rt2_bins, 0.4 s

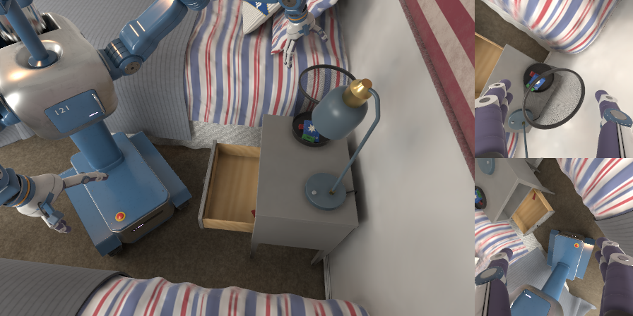R 534 -103 630, -7 40 -91, 16 -90 -41, 126, tips 0 -75 145, 12 73 147, -12 74 147. L 472 725 653, 11 39 -91, 23 88 41, 126, tips 0 75 145, 12 -74 147, -12 -74 147. Camera 990 -12 1256, -43 37 -83, 63 78 2

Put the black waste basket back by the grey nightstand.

1 128 128 128 128 128 128 0 128 128 128 128 128 128 128 128 128 128 128 128 128 128 128 0 128 128 128 128 128 128 128 128 128
